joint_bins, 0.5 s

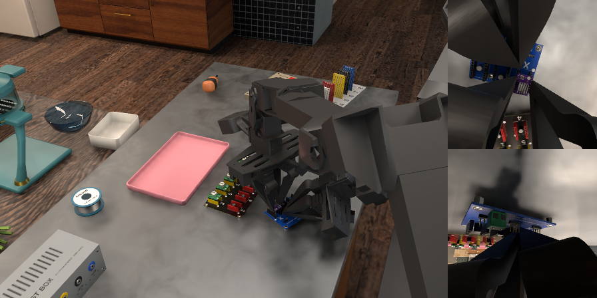R joints 76 49 74 -64 54 91, 345 52 21, 78 10 -62, -30 93 -22, 0. L joints 53 44 65 2 75 26, 371 52 34, -6 4 -100, 44 90 0, 14. Camera 183 592 550, 37 -73 -58, -90 -43 -5

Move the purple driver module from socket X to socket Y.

128 128 128 128 128 128 0 128 120 126 128 128 128 17
